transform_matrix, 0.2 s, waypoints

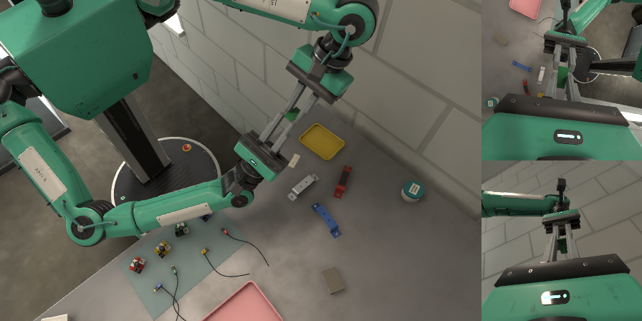R 667 165 379, 14 61 78, 97 6 -22, 19. L 667 198 387, -18 -41 -89, -97 -6 22, 19. Camera 954 -145 945, -43 28 -86, 67 73 -10
right matrix: 0.183 0.973 0.139 0.667 -0.788 0.061 0.613 0.165 0.588 -0.222 0.778 0.379; gripper: 0.019
left matrix: 0.143 -0.974 -0.177 0.667 -0.908 -0.059 -0.414 0.198 0.393 0.220 -0.893 0.387; gripper: 0.019

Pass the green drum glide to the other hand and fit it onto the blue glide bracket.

right matrix: 0.183 0.973 0.141 0.668 -0.788 0.060 0.613 0.165 0.588 -0.223 0.778 0.379; gripper: 0.040
left matrix: 0.141 -0.974 -0.177 0.667 -0.909 -0.057 -0.414 0.199 0.393 0.219 -0.893 0.387; gripper: 0.000
